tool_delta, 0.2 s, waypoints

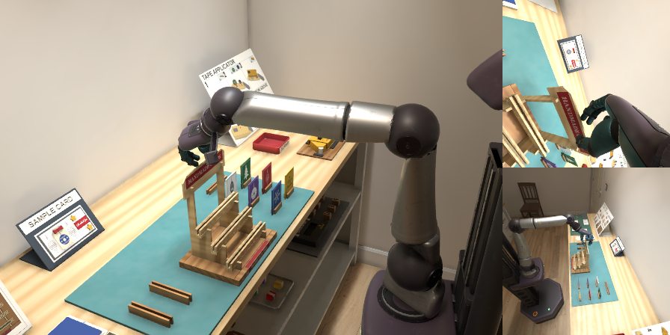R -128 532 1038, 18 83 53, -97 5 24, 26, tips 15 26 125, 23 67 125, 6 68 125, -10 40 66, -21 39 59. Base. Camera 796, -1 47 88, 100 2 0

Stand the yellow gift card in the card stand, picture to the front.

R498500499500500500499t500500500i500500500m500500500r500501499l499500500
